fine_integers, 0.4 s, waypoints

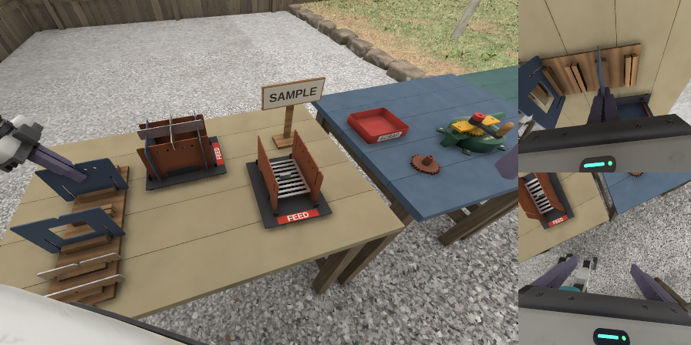R 394 -285 1169, 0 0 -100, 0 -100 0, 128. L 401 592 907, 21 -34 -92, 84 54 0, 3. Head 15 48. Camera 147 21 1354, 65 17 -74, 26 -97 0
39412,-28498,116946,31407,-19,1,12800,40085,59166,90690,13308,24273,-2786,288,2620,8363

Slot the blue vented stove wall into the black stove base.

39362,-28558,116961,31415,-14,12,12800,40305,57174,100180,13287,24232,-2779,0,2620,8362
